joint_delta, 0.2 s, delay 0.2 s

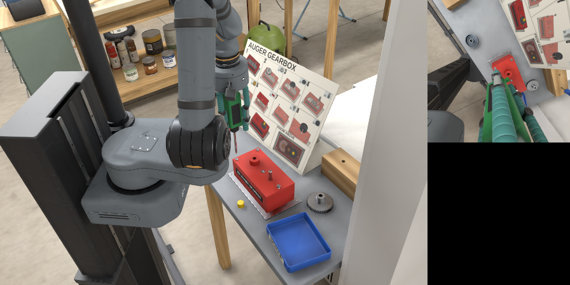R joints 9 -96 18 122 -13 46 -67, 230 275 1069, 1 0 -100, 60 80 1, 47. Torso joints 881. Base. Camera 392 -555 1722, -21 74 -64, 98 17 -11

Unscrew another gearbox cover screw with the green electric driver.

R502497513504505480508491 B500500500
